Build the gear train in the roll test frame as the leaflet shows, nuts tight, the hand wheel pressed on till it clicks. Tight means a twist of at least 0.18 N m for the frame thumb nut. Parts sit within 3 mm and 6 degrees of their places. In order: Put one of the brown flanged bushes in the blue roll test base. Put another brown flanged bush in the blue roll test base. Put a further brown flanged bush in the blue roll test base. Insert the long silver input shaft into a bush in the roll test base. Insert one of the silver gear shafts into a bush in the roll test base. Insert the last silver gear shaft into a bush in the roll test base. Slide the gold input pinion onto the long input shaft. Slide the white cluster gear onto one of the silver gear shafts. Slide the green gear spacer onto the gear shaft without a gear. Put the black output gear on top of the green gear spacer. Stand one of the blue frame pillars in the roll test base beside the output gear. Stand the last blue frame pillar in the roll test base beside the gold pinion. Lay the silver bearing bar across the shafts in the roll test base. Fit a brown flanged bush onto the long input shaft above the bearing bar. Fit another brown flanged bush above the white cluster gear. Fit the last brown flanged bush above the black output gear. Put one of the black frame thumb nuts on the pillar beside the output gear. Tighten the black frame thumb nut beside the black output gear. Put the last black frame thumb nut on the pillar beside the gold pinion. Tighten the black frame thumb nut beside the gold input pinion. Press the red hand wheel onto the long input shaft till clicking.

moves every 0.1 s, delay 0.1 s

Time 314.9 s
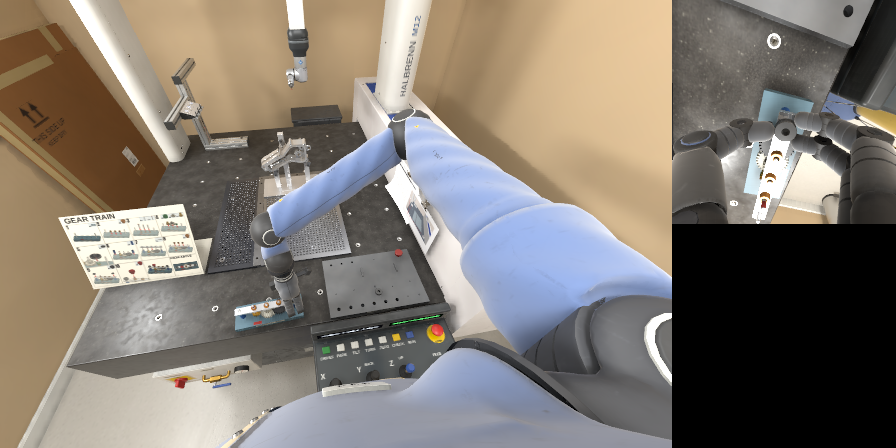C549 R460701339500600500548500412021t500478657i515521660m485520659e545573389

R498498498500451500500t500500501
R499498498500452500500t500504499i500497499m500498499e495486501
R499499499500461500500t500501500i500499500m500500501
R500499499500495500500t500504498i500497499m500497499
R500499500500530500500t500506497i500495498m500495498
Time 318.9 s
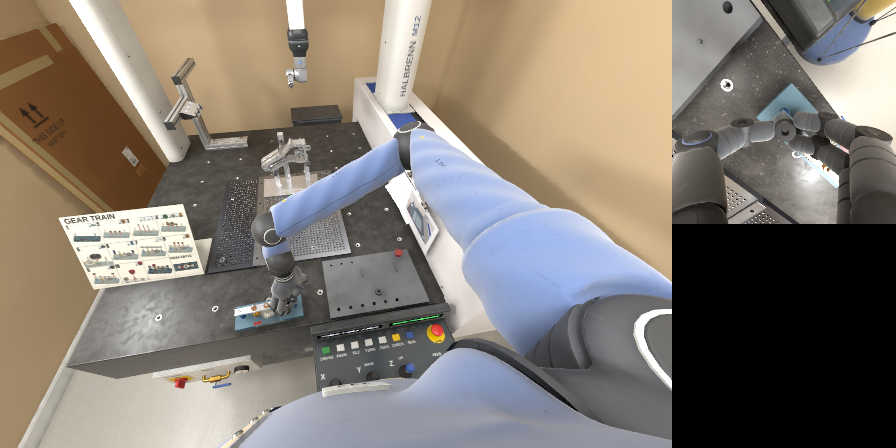C549 R461701339500600500446500416019t500478658i515520660m485518659e549581388

R498499498501451499500i500501500e493487503
R498499499500451499500
R498499499500451500500t500501499i500499500
R499499499500451500500e495486502
R499499499500452500500t500501500m500501500
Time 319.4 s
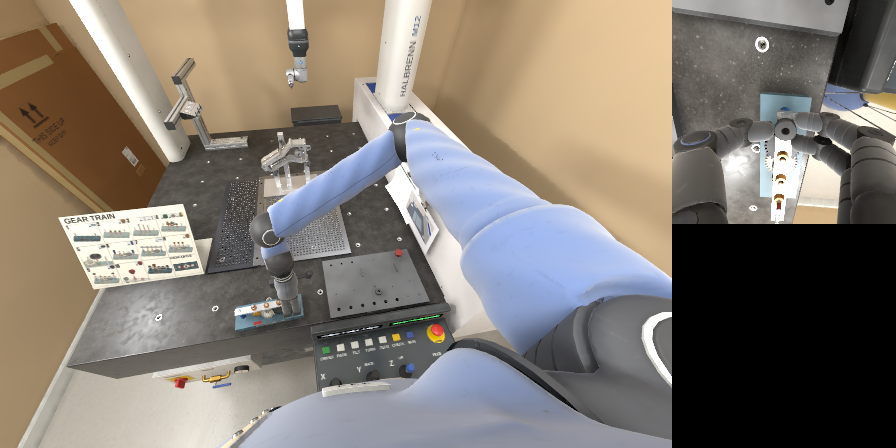C548 R460701339500600500531500405021t500477658i515521660m485520659e545575389

R499498499500452500500t500500501i500501500
R499499498500451500500i500500501m500501501
R499499497500451500500t500503499i500497499m500498500e493486501
R499499498500456500500t500507497i500494498m500495499
R499498499500474500500t500503500i500499500m500498500
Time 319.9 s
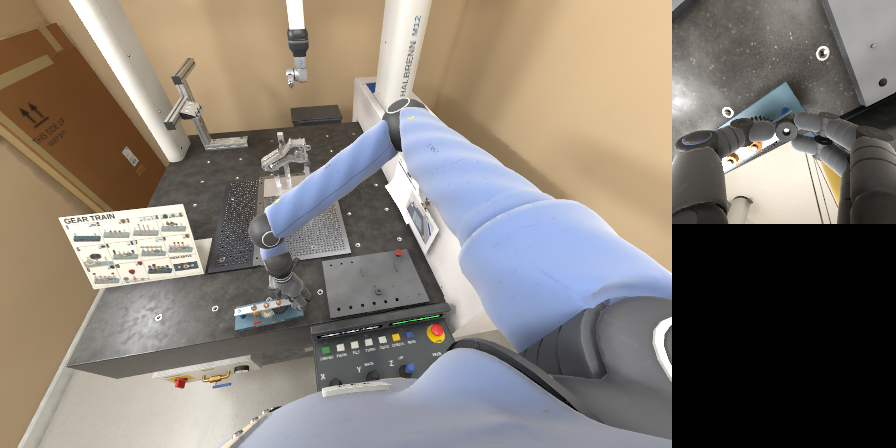C549 R460701339500600500594500465019t500479658i515521660m485520659e541568390

R499499499500491500500t500501500i500498500
Rt500503499i500496499m500498499
Rt500503498i500496498m500498499
R500499499500505500500t500503499m500497499
R500499499500522500500i500497499m500498500
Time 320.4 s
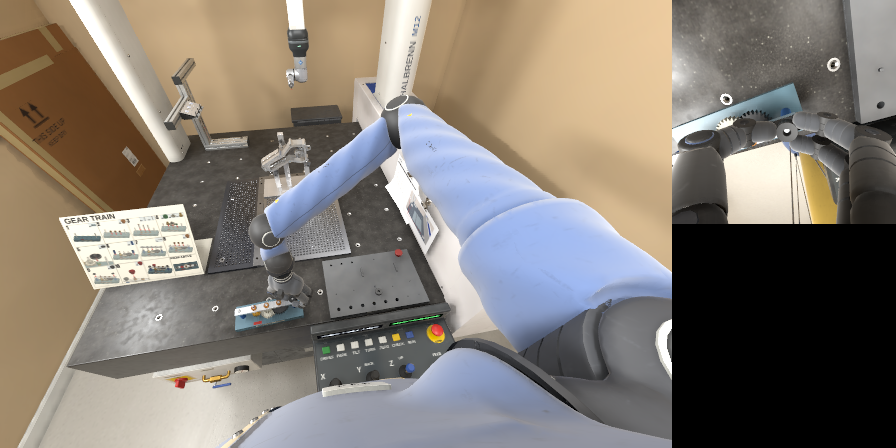C548 R460701339500600500598500479016t500481658i515519660m485518659e540566390

R499499499500539500500m500499500
R500499499500547500500t500502499e509512499
R500499499500549500500
R500499499500549500500
R500499499500549500500
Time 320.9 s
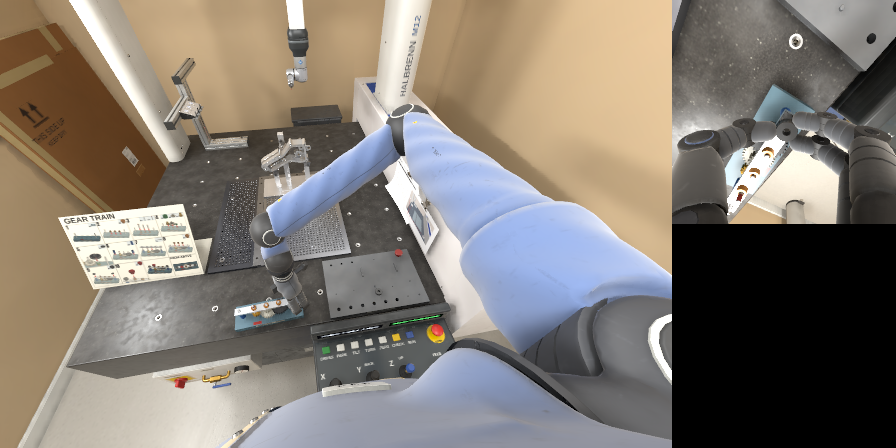C549 R460700339500600500557500418016t500480658i515519660m485518660e543571389

R500499498501548500500i500498499e507510499
R500499498501549499500
R500499498500549500500t500502500i500499500
R500499497500549500500t500501500
R500499497500548500500t500499500i500501500m500501500e507511498
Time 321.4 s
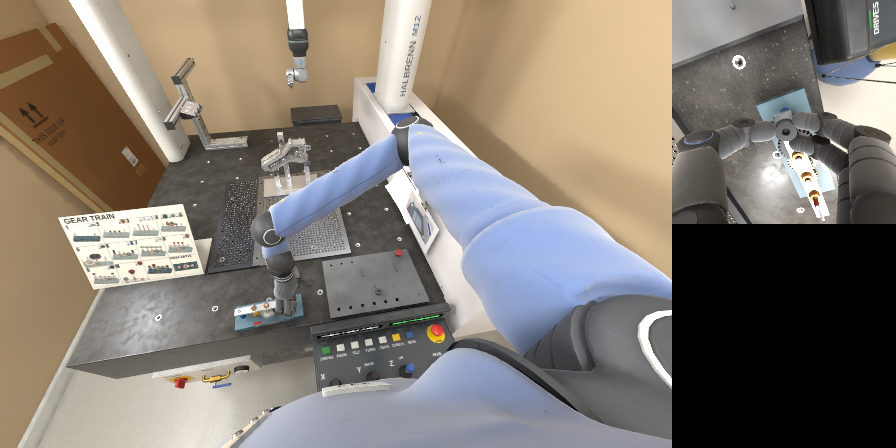C549 R461700340500600500471500404016t500480658i515519660m485517659e547578388

R499499497500523500500t500498499i500502500m500503500
R499499498500485500500t500498499i500503500
R498499499500459500500
R498499499501451500500
R499499499501451500500m500501500e493486502
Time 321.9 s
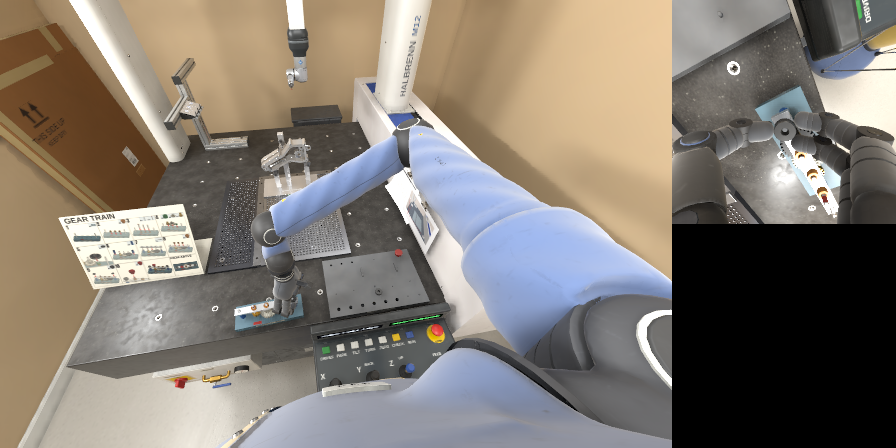C548 R460700340500600500478500403022t500477658i515522660m485520659e548579388

R499499499500452499500
R499498499500451499500
R498499498500451500500
R499499498500452500500t500500501m500501501e496487502
R499499498500451500500t500501501i500499500m500500501
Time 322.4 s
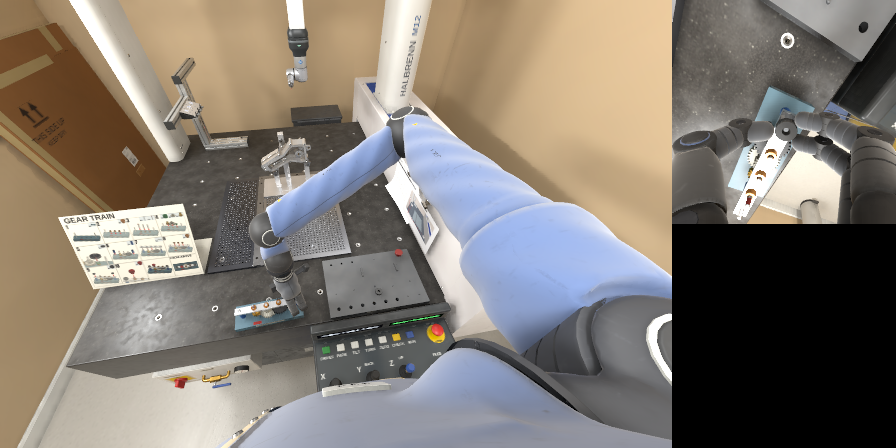C548 R460700339500600500563500422023t500476658i515522660m485521660e544572389

R499499498500451500500t500504499i500497499m500497499
R499498498500460500500t500501500i500499500m500499500
R499498499500495500500t500504498i500496498m500496498e503497501
R499499500500531500500t500507497i500494497m500495498e508507500
R500499500500547500500t500506497
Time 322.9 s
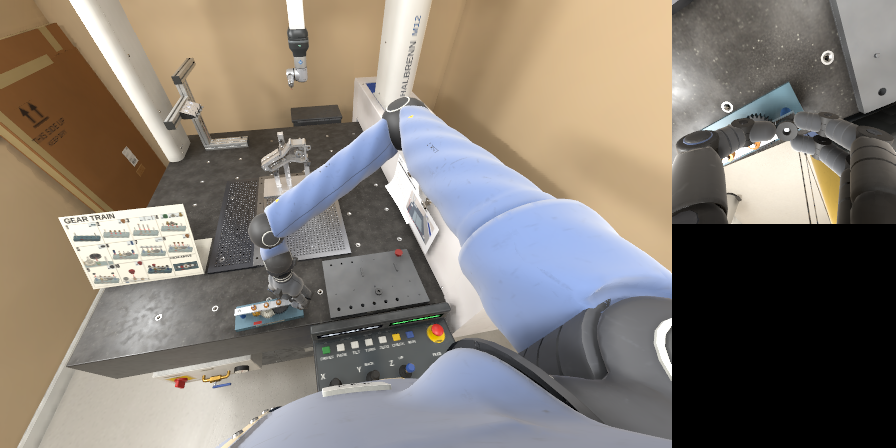C548 R460700339500600500591500459017t500480657i515520660m485519659e541567390

R500499499500549500500m500496498
R500499499500549500500t500505498i500495498m500496498e510512499
R500499498500549500500m500496499
R500498498501549500500t500504499i500496499m500497500
R500499498500549500500t500503499m500498500
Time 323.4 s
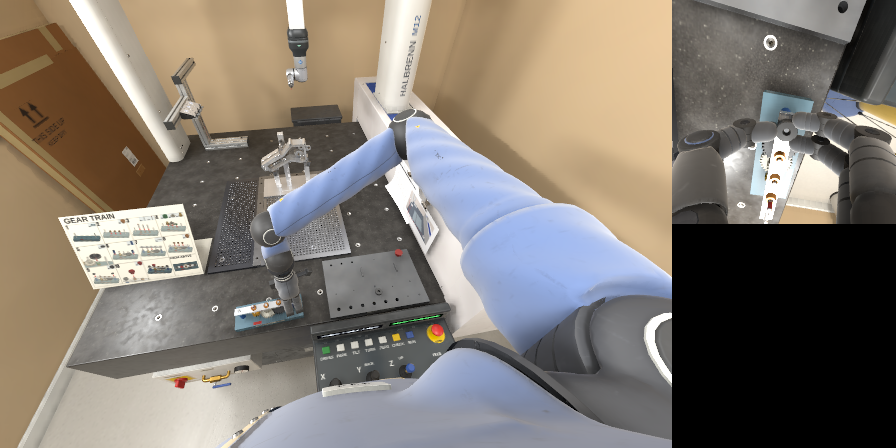C549 R460700340500600500525500403014t500481657i515519659m485517659e545573389

R500499497500549500500t500502499i500497499e507511498
R500499497500549499500t500501499i500499499m500500499
R499499497500548499500t500500499i500501500m500501500
R499499497500523500500t500499500i500503500m500502500
R500500498501485500500t500499499i500503500m500503500
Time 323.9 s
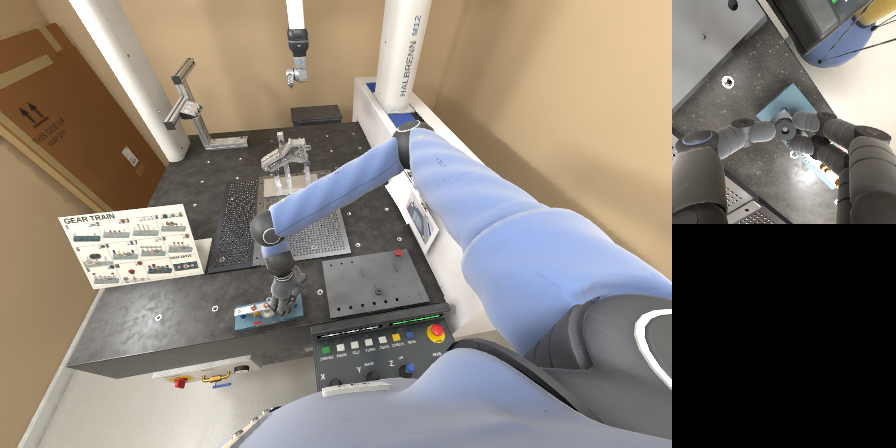C549 R461700340500600500442500419017t500479658i515519659m485517659e548580388

R499499499501459500500i500502500e496489502
R498499499500451500500
R498499498500451500500
R499499498500451500500e495486502
R499499499501451500500
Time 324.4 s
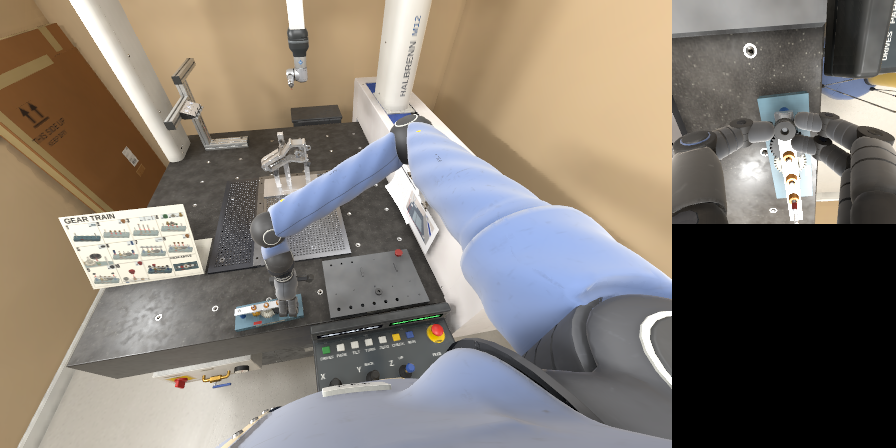C548 R460701339500600500513500401021t500477657i515521659m485520659e546577389

R498498499500451500500t500501500
R499499498500452500500
R499499498500451500500t500501501m500501501e494488501
R499499498500451500500t500503500i500498500m500499500
R499498499500461500500t500507498i500495498m500495499
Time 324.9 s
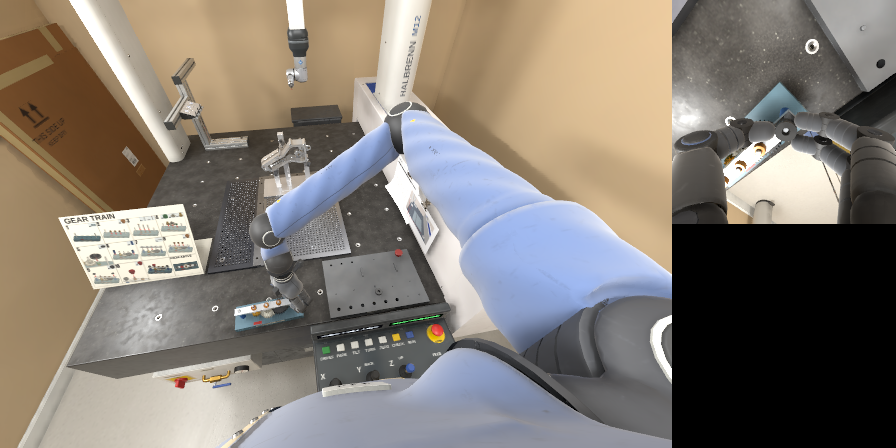C549 R460700339500600500586500450020t500478658i515521659m485520659e542569390

R499499499500496500500t500509496i500492497m500493497
R500499499500531500500t500507497i500494498e508507500
R500499499500546500500m500495498
R500499499500549500500t500505498m500496499
R500498499500549500500t500504498i500496499m500497499
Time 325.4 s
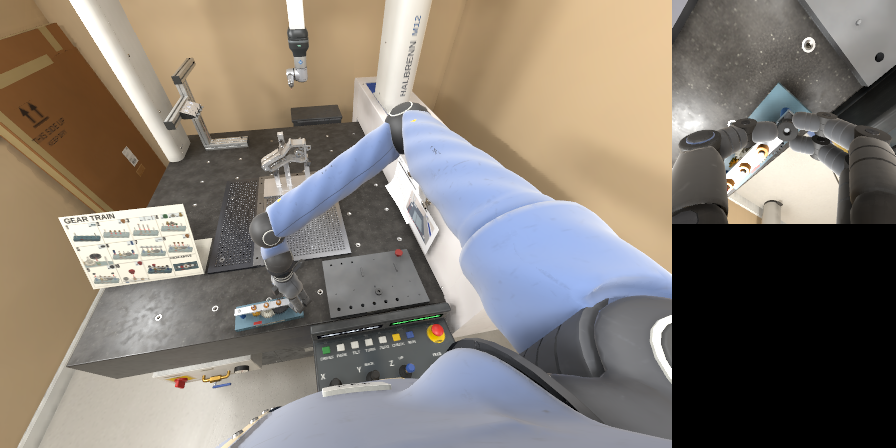C549 R460700339500600500572500430014t500482657i515519659m485517659e543569390

R501499498500549500500t500503499i500497499m500498499e508512498
R500499498500549500500t500502499i500498499
R500499498500549500500m500499500
R500499497500549500500t500502499i500499500
R500499497500549499500t500501500m500499500e505511498
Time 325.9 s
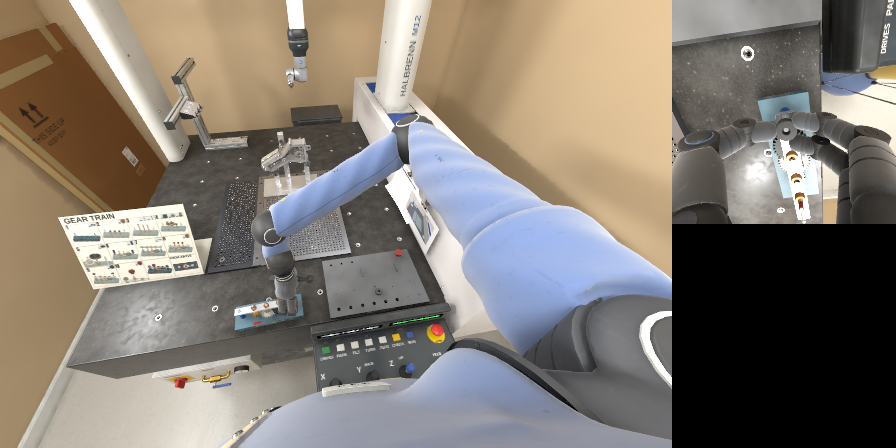C549 R461700340500600500489499401015t500480658i515518659m485517659e547577389

R500499497500549499500t500499500i500501500m500501500
R499499497501523500500t500499500i500502500m500502500
R499499498501485500500t500498500i500503500m500503500
R498499498500459500500e496489502
R498499499500451500500i500501500
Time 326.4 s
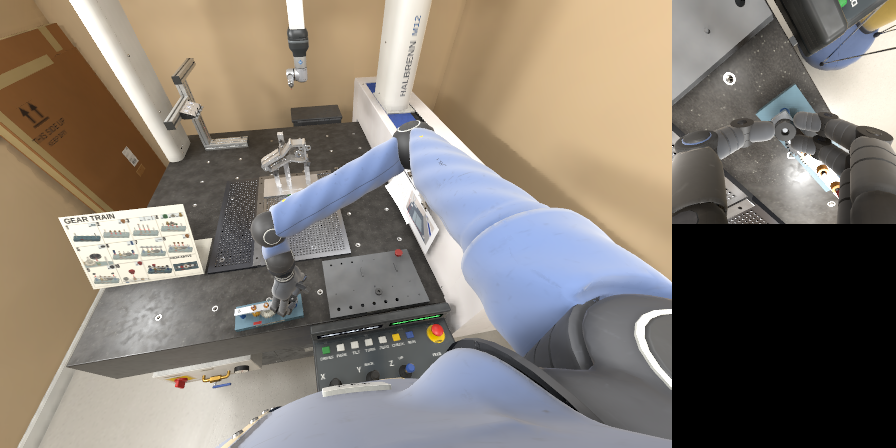C549 R461700340500600500459500409020t500478658i515521660m485520659e548580388

R498499499500451500500
R498499499500451500500t500501499
R499499499501451500500e495487502
R499499498501451500500
R499499498500451500500t500499500m500501500
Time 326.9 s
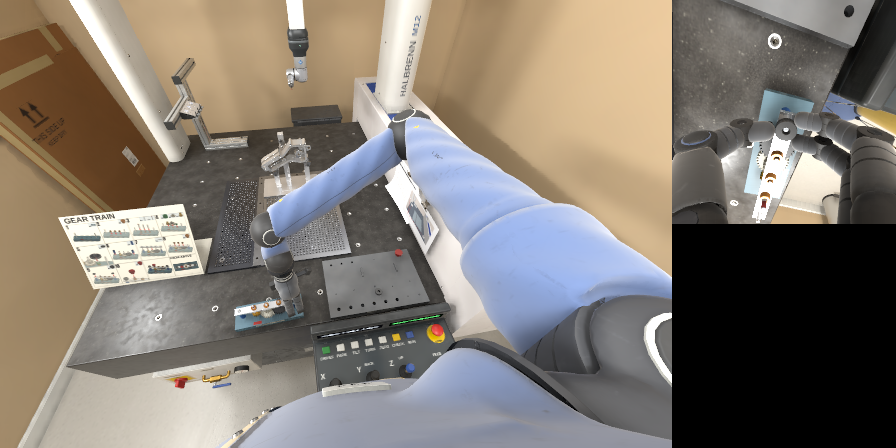C549 R460700339500600500548500412021t500478657i515521660m485520659e545574389

R498498498500452500500t500500501m500500501e494487501
R499499498500452500500t500504499i500496499m500496499
R499499498500461500500t500500501i500500501m500500501
R500499499500495500500t500503499i500497499m500498499
R500498500500530500500t500506497i500494497m500496497e506507499
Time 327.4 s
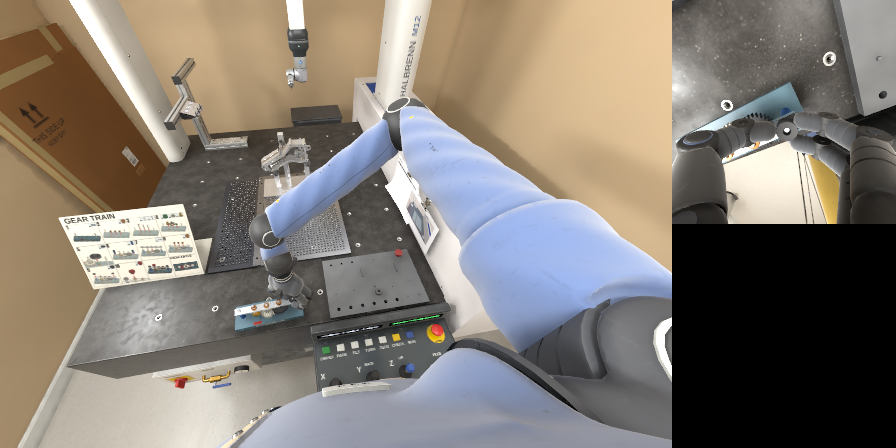C548 R460701339500600500596500471019t500479658i515521660m485519660e541567390

R500499500500546500500m500495497
R500499499500549500500t500507497i500494498m500495498
R500498499500550500500t500506498
R500499498500549500500t500505498m500497500e508513498
R500499498500548500500t500504498i500496498m500498500
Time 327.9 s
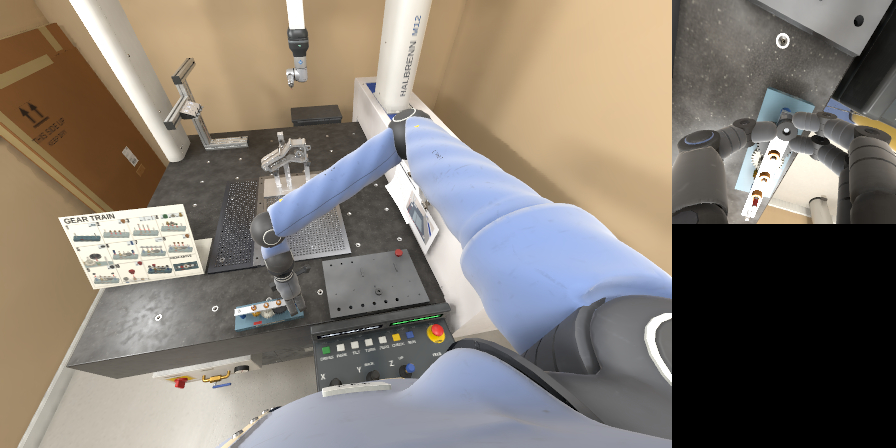C549 R460700340500600500541500409015t500481657i515519659m485517658e545573389

R500499498500549500500t500504499i500497499m500499500
R500499497500549500500t500503499i500498499e507511498
R500499497500549499500t500501500i500499500m500499500
R499499497500548499500t500500499i500501500m500501500
R499499497500524500500t500499500i500502500m500502500
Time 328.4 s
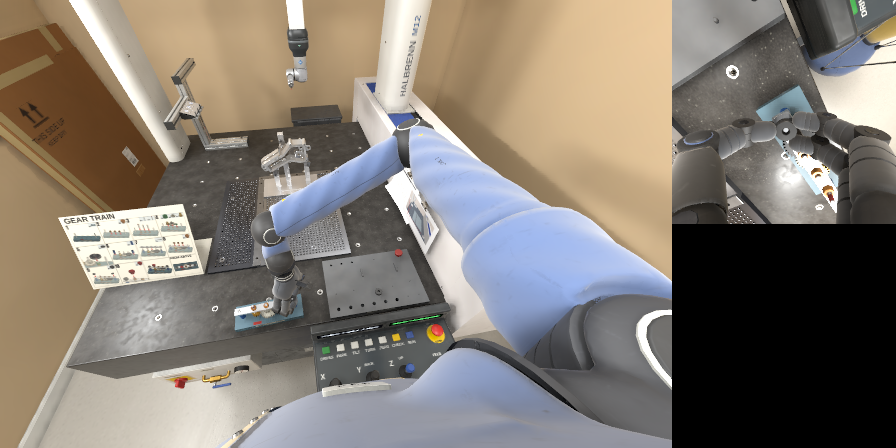C549 R461700340500600500454500411016t500479658i515519660m485517659e548579388

R499499498501484500500t500498500i500503500m500503500
R498499498501459500500t500499500e495489502
R498499498500451500500i500501500
R498499499500450500500
R499499499500451500500t500500499e495487502
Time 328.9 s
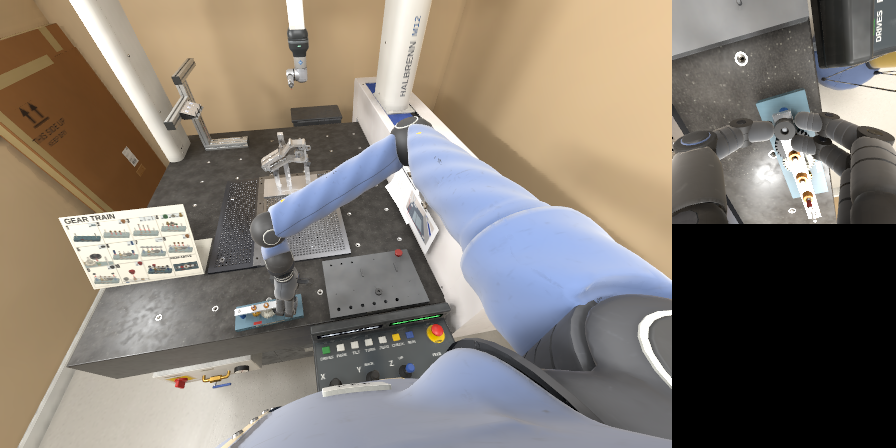C548 R460701339500600500495500400021t500477658i515522660m485519659e547578389

R499499499501452500500
R498498499500452500500m500501500
R499498498500451500500t500500501
R499499498500451500500m500501501e494487501
R499500497500452500500t500504500i500497499m500498500
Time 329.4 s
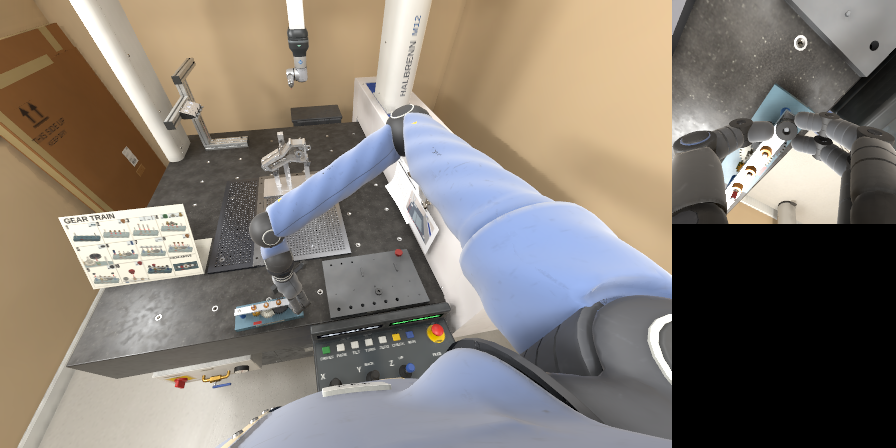C549 R460700339500600500576500435022t500477658i515522660m485520659e543571389

R499499498500457500500t500508497i500494497m500494498
R499499498500473500500t500501500i500499500m500499500
Rt500502499i500497499m500499499
R500498499t500504498i500496498m500498499
Rt500503499i500497499m500499500
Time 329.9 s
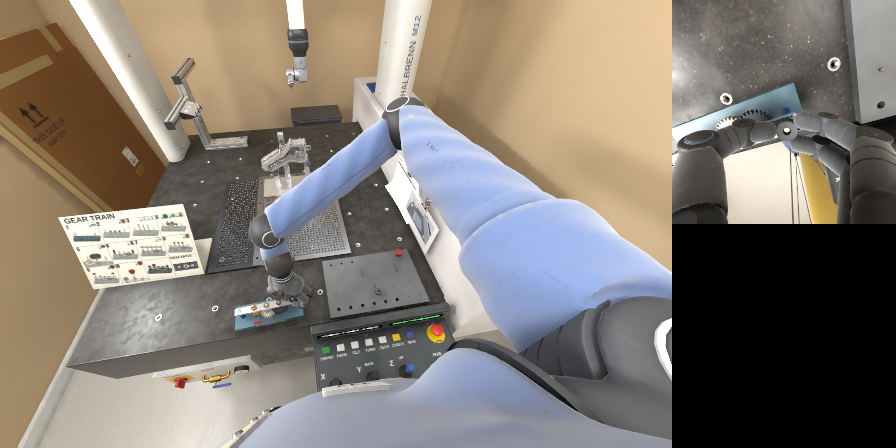C549 R460700339500600500598500480017t500480658i515520659m485518659e540567390

Rt500504499i500496499m500498500
Rt500503499
R499499499500512500500
R499499500500532500500i500497499m500499500e505507499
R500499500500545500500t500502499
R500499499500548500500
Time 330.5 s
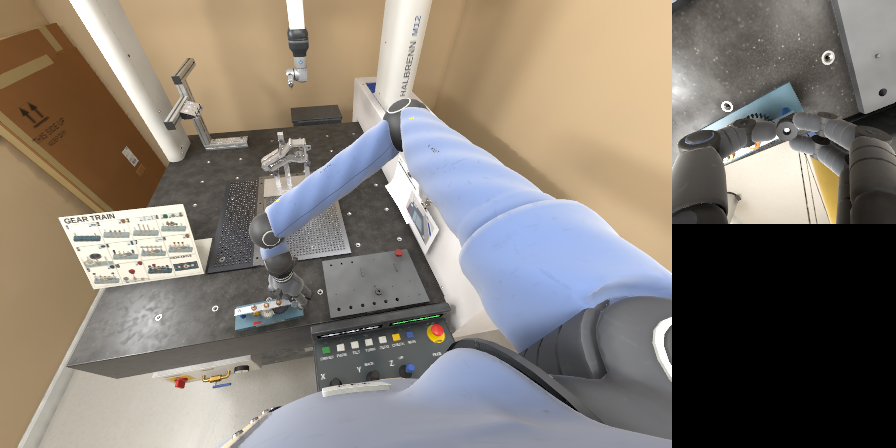C548 R460700339500600500591500459015t500481658i515520660m485517659e541568390

R500499499500549500500
R500499499500549500500e508512498
R500499499500549500500
R500499498500549500500i500498500
R500499498500549500500e508512498
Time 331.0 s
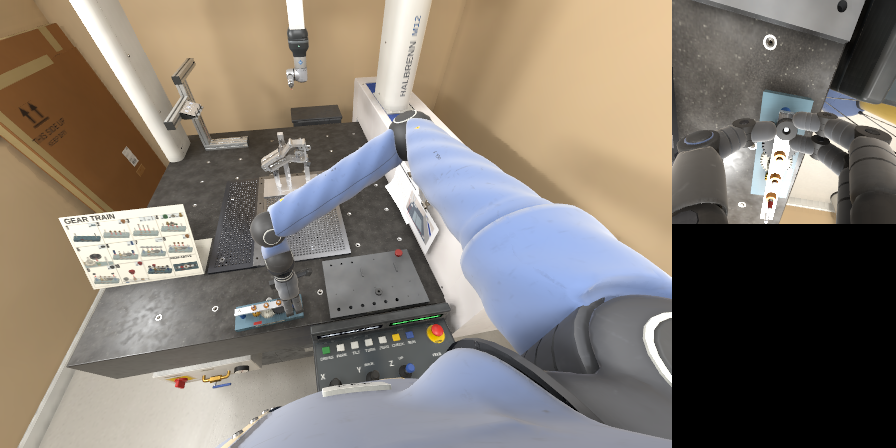C549 R460701340500600500524500403016t500480658i515519660m485517659e546575389

R500499498500549499500t500501500i500499500
R500499497500548499500i500500499m500501500
R500499497500539500500t500499500i500502500m500502500
R499499497501504500500t500498500i500503500m500503500e500500500
R498499498501469500500t500498499e495490502
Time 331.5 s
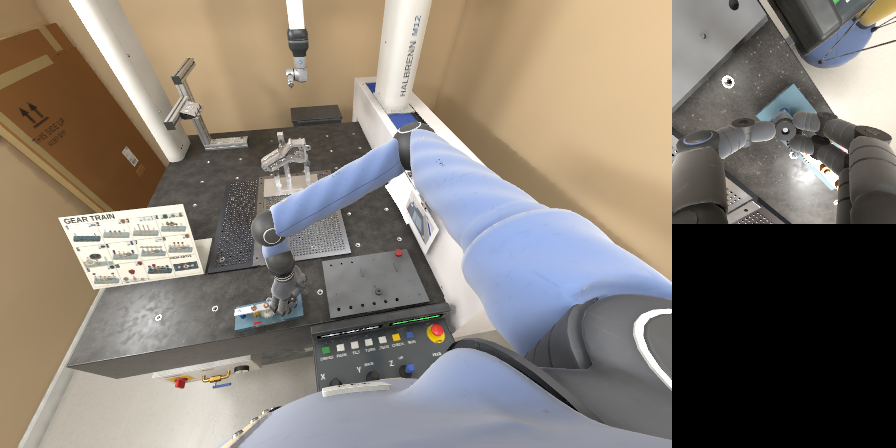C549 R461700340500600499442500418018t500479659i515520660m485518659e549581388

R498499499501454500500i500501500
R499499499500451500500m500501500
R499499499500451500500
R499499499500451500500e495486502
R499498499500451499500m500501500
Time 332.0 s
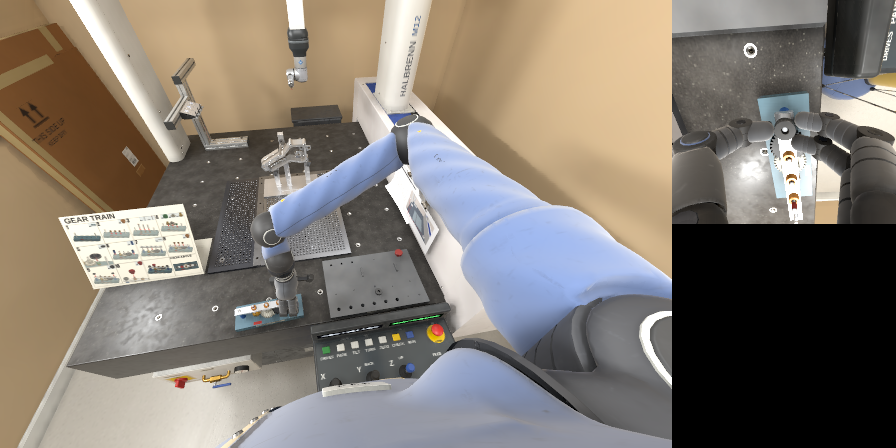C548 R460700340500600500513500401022t500477658i515522660m485520659e547576389

R498498498500452500500t500500501
R498499498500451500500t500503501i500497500m500498501
R499499498500451500500t500502500i500498500m500499500e494488501
R499499498500452500500t500502500i500498500m500498500
R499498499500477500500t500502499i500498499
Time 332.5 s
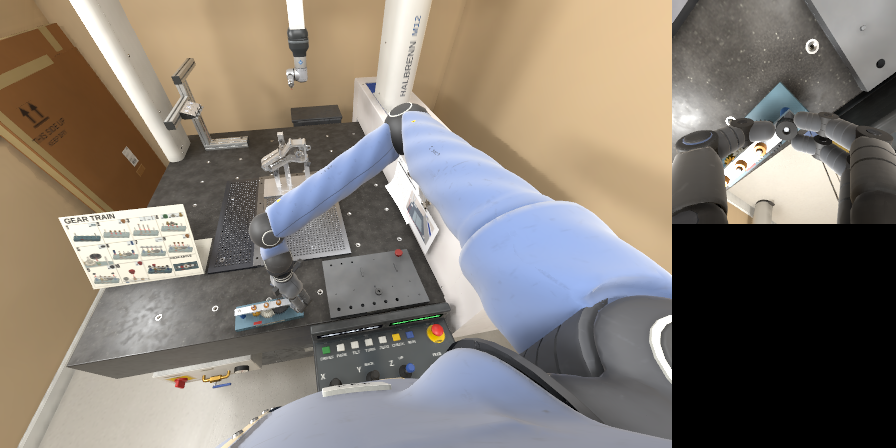C548 R460700339500600500586499450019t500478658i515520660m485520660e542569390

R500499499500516500500t500504498i500496498m500497499
R500499499500541500500t500505497i500495497m500496498e509511499
R500499499500548500500m500496498
R500499499501549500500t500505498i500496499m500496499
R500499499501549500500m500497499e509512499
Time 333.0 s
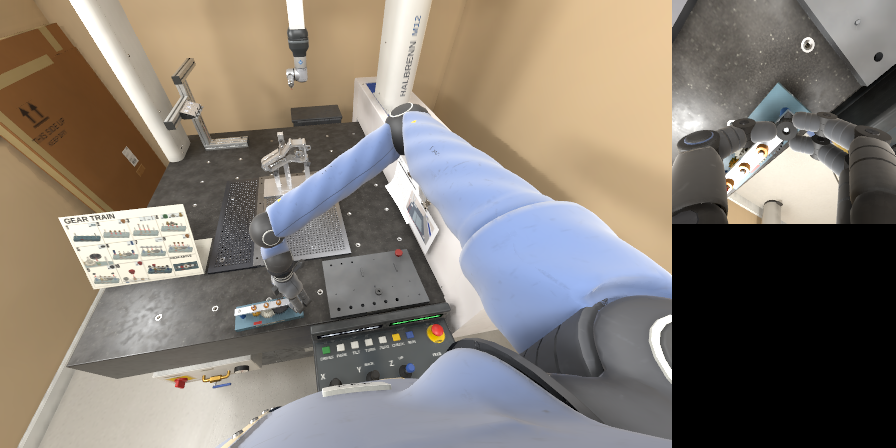C549 R460700339500600499571499430015t500480657i515519659m485517659e543571389

R500498499500549500500t500504499
R500499498500549500500t500503499i500498499m500499499
R500499498500549500500i500498499e508512498
R500499498500548500500t500502500i500499500m500499500
R500499497500549500500t500501500i500500501m500499500
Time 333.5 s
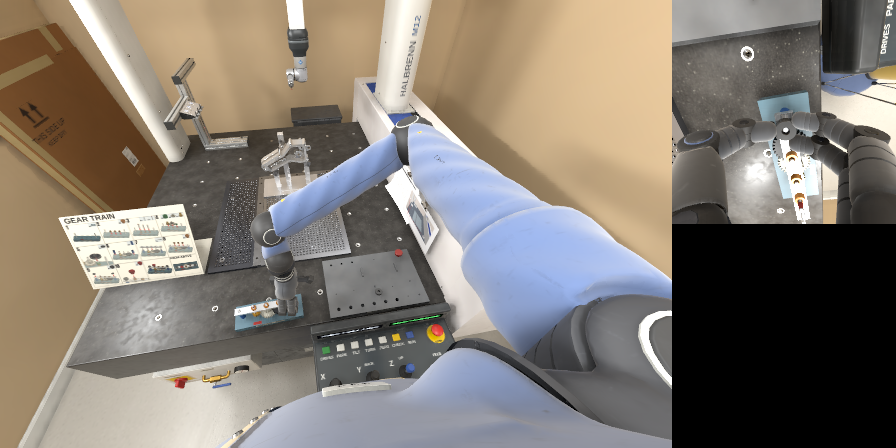C549 R461700340500600500488500401015t500480658i515518659m485517659e547578388

R500499497500540500500t500499500i500501500m500501500
R499499498500504500500t500498500i500503500m500503500e500498500
R498499498501469500500
R498499499501453500500t500499499
R498499499500451499500
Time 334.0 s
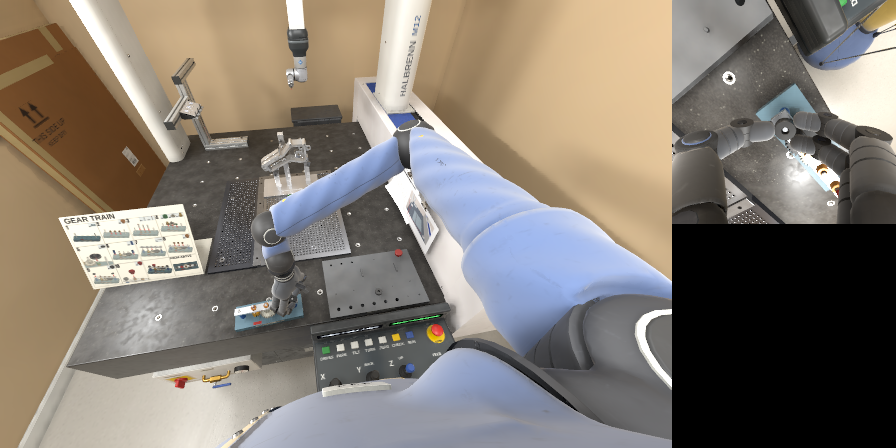C549 R460700339500600500460500408020t500477658i515521660m485519659e548579388

R498499499500451499500t500500499
R499499499500452500500e495486502
R499499499500451500500
R499498498500451500500m500501500
R499498498500451500500t500503501i500497500m500498501
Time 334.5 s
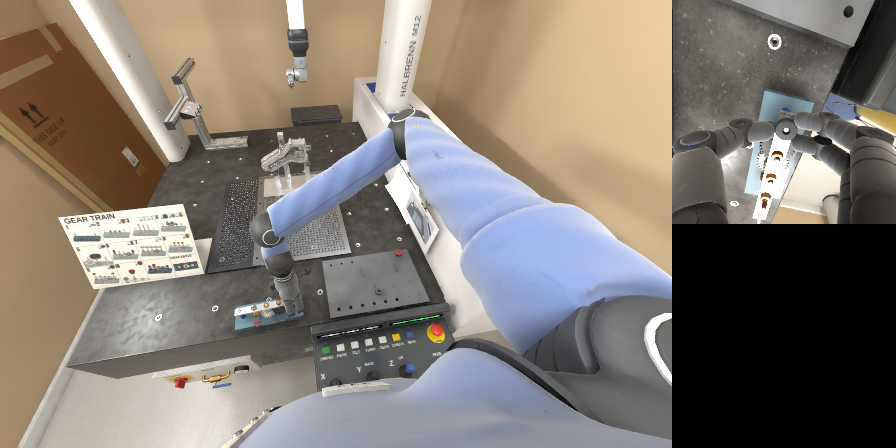C549 R460701340500600500548500412021t500477657i515521660m485520659e544573389

R499499498500451500500t500502500i500498499m500499500e494487501
R499500498500452500500t500502501i500498500m500498500
R499499499500477500500t500501500
R499499499500515500500t500503499i500496499m500497499
R500498499500541500500t500505497i500495498m500495498
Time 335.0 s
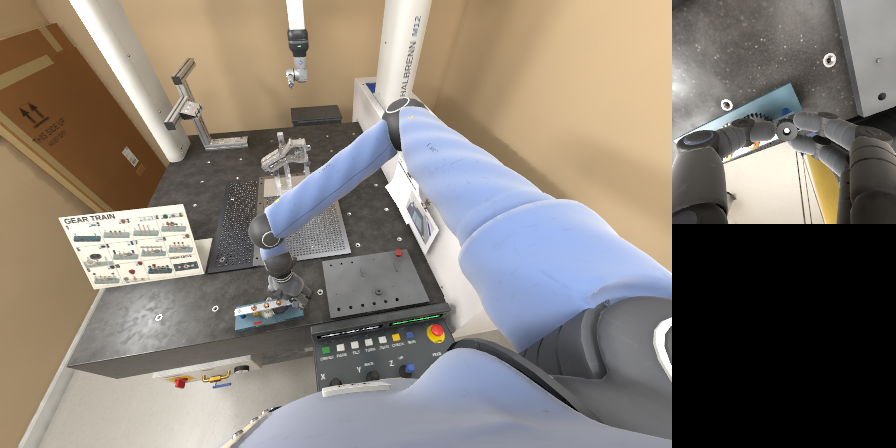C548 R460701339501600500595499470018t500479658i515520660m485519660e541567390

R500499499500549500500m500496498e511511500
R500499499500549500500t500505498i500496498m500496498
R500498499501549500500t500504499m500497499
R500498499500549500500t500503499i500497499
R500499498500548500500t500502499i500498499m500499500e509513498
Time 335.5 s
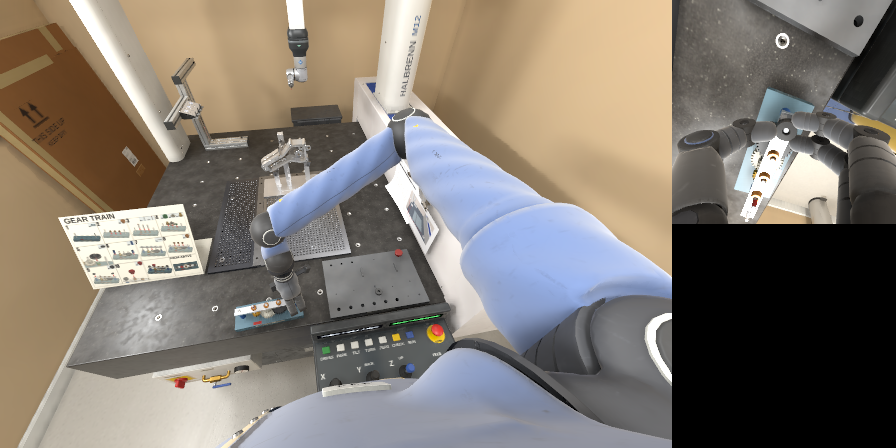C549 R460700339500600500541500409015t500480658i515518660m485517659e545574389

R500499498500549500500t500502499
R500498498500549500500t500501500i500499500
R500499498500549500500t500501500i500501500m500500499e506509498
R500499497500540499500t500499500i500502500m500501500
R499499498501504499500t500498500i500503500m500503500
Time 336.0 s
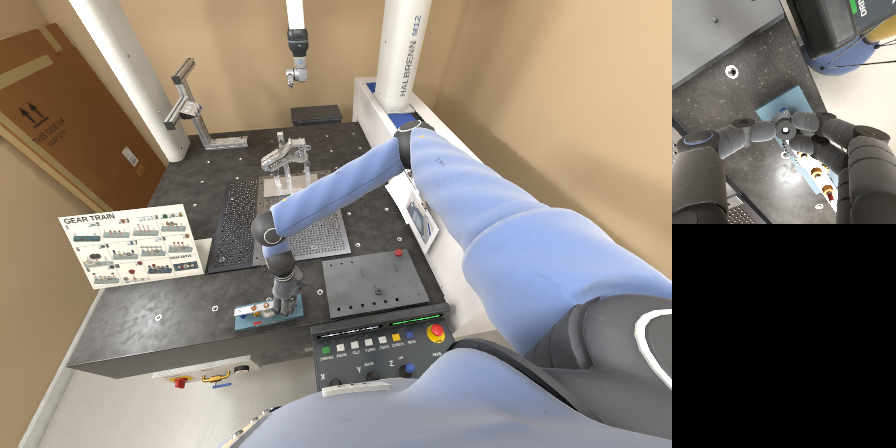C549 R461700340500600500454499411016t500479658i515518660m485517659e549580388

R498499498501470500500i500503500m500503500
R498499499500453500500i500502500
R499499499500451500500t500499499
R499499499500451500500e496487502
R499499498500451500500
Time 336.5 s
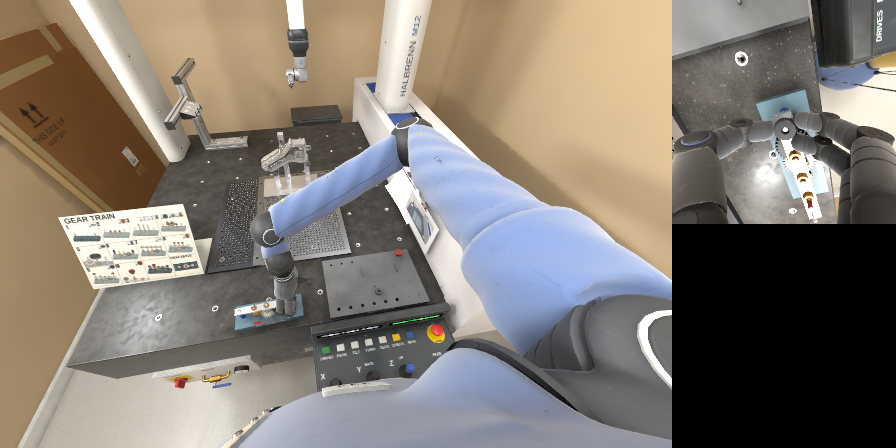C548 R460700340500600500495500400022t500477658i515522660m485520659e547578389

R498498499501451500500m500501500
R498499498500451500500t500500501
R499499498500451500500t500504501i500497500m500498501e495486502
R499499498500451500500t500503500i500498499m500499500
R499499498500452500500t500502500i500498500m500498500
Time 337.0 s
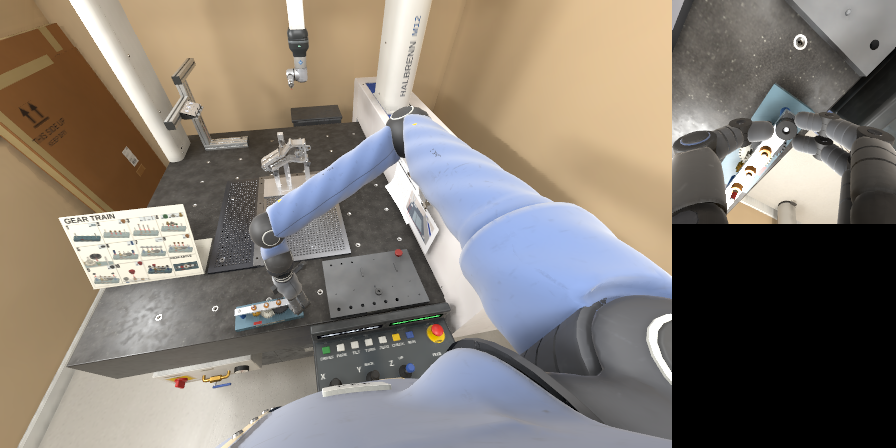C548 R460700339500600500576500435022t500477658i515521660m485521660e543571390

R499498499500477500500t500501499i500498499
R500499499500516500500t500504498i500496498m500497499
R500499499500541500500t500507496i500494497m500495497e508510499
R500499499500548500500t500506498m500495498
R500498499500549500500
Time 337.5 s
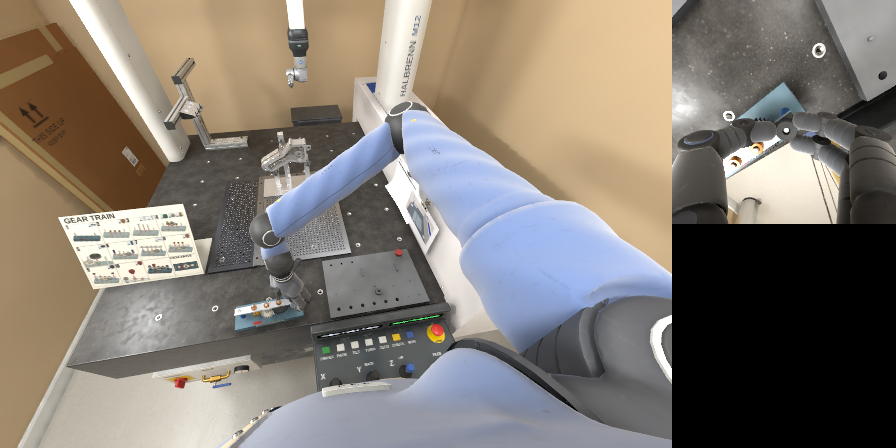C549 R460700339500600500583500444016t500480657i515519659m485518659e543570390

R500498499500550500500i500495499
R500498499500550500500t500504498i500496499m500499500e508512498
R500499498500549500500t500503498i500497499
R500499498500548500500t500502499m500500501
R500499498500548499500t500502499i500499499m500500501e506511498
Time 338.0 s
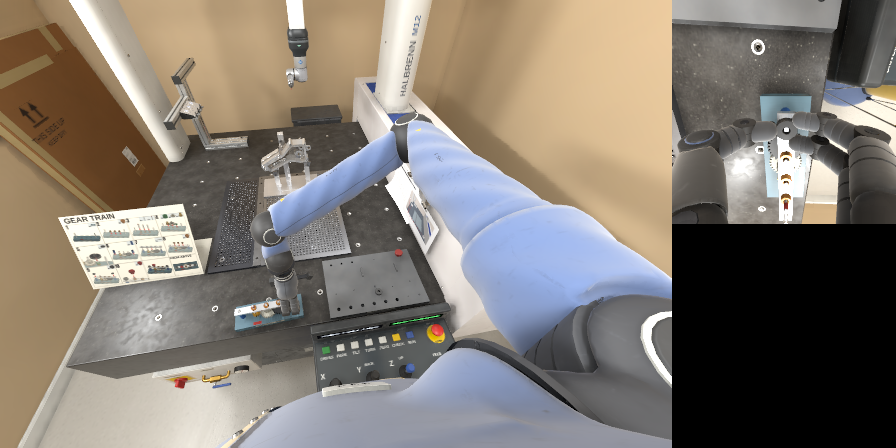C549 R460700340500600500506500400015t500480658i515519660m485517659e547576389

R500499497500549499500t500501500i500499500m500500499
R499499497501540500500t500499500i500501500m500501499
R499499497501504500500t500498500i500503500m500503500
R498499498500469500500m500503500e497491502
R498499499500453500500
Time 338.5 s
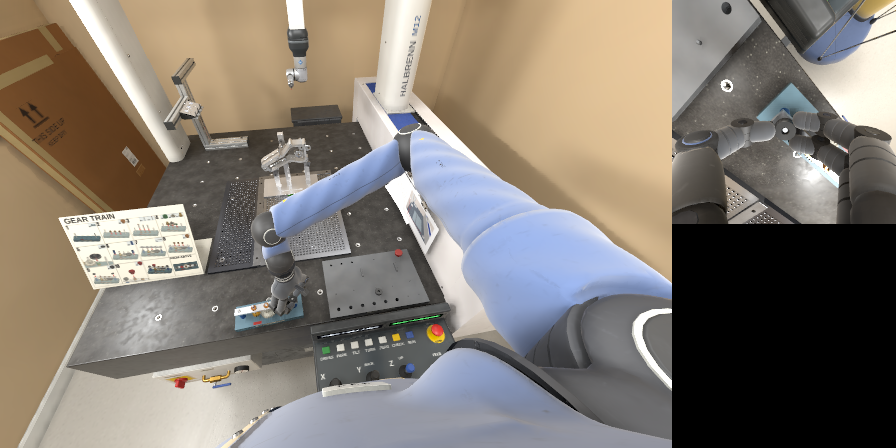C549 R461700339500600500446500416019t500478658i515520660m485518659e549581388

R498499499500451500500
R499498498500451500500
R499498499501451500500t500500499e494486502
R499499499501452500500
R498499498500451500500m500501500
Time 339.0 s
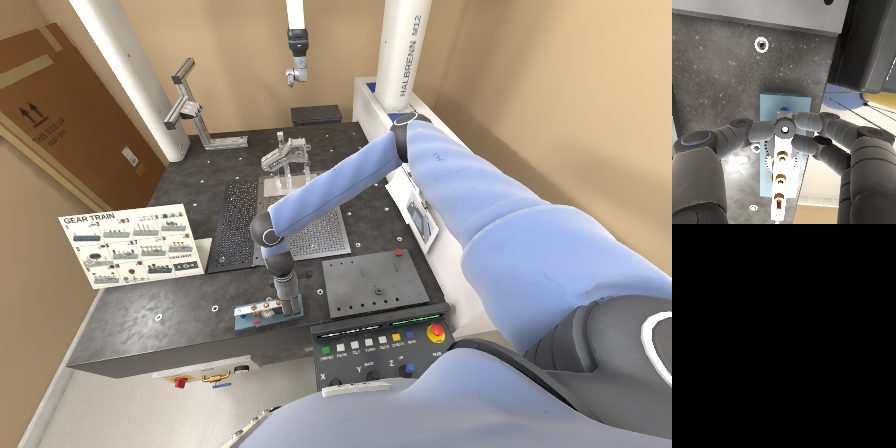C549 R460700339500600500531500405021t500477658i515522660m485520659e545574389

R499499498500451500500t500503501i500497500m500498501
R499499498500451500500t500502500i500498499m500500501e494487501
R499499498500452500500t500502501i500498500m500499501
R499498499500464500500t500501500m500499500
R499499498500483500500t500504498i500496498m500497498
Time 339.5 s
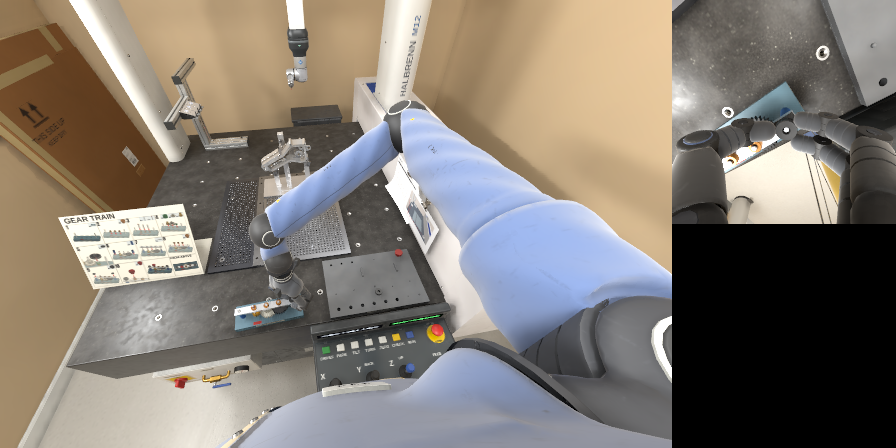C549 R460700339500600500594500466019t500479658i515521660m485519660e541568390

Rt500506496i500494497m500495497
Rt500505497m500496498
Rt500504498i500495498
R500498499500513500500t500502500i500497500m500499501
R500498500500532500500e507507499
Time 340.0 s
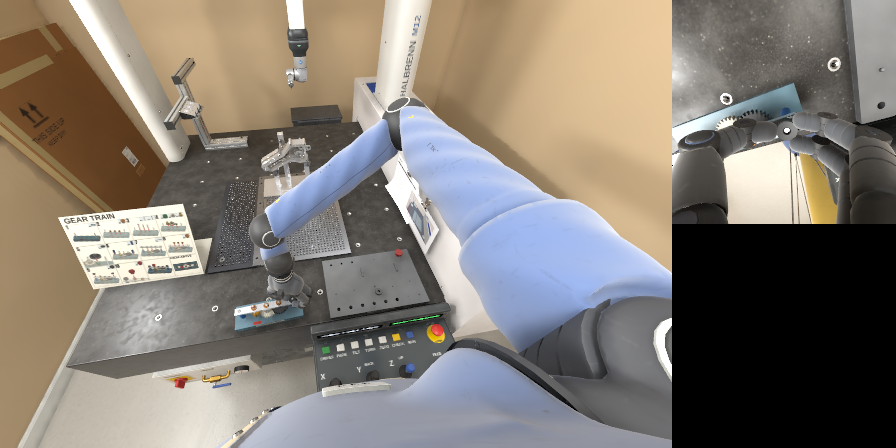C549 R460700339500600500598500480015t500481657i515519659m485517659e541567390

R500499500500545500500m500499500
R500499500500549500500t500502499
R500499499500549500500i500498499e509512499
R500499499500548500500t500501500
R500499499500548500500i500499499m500501500
